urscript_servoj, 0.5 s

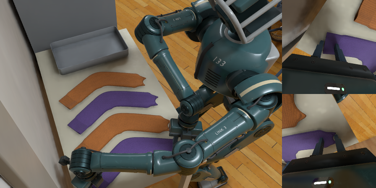R joints 110 -20 -106 94 -84 60 42, 283 200 816, 14 17 -97, -94 34 -8, 35. L joints 87 23 -86 41 -90 93 -35, 618 251 814, -7 -5 -100, -79 -60 9, 36. Torso joints 262. Base. Camera 564 640 1784, -17 -59 -79, -96 28 0
servoj([1.9216, -0.3431, -1.8469, 1.6443, -1.4581, 1.0558, 0.7405]) # right
rq_move(174) # right
servoj([1.5201, 0.4091, -1.5038, 0.7172, -1.5634, 1.6207, -0.6148]) # left
rq_move(171) # left
set_torso([0.262])
set_base([0.000, 0.000, 0.0000])

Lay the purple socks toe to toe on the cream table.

servoj([1.9153, -0.3293, -1.8559, 1.6323, -1.4510, 1.0628, 0.7080]) # right
rq_move(197) # right
servoj([1.5129, 0.4455, -1.5036, 0.8154, -1.5633, 1.6140, -0.5535]) # left
rq_move(255) # left
set_torso([0.260])
set_base([0.000, 0.000, 0.0001])
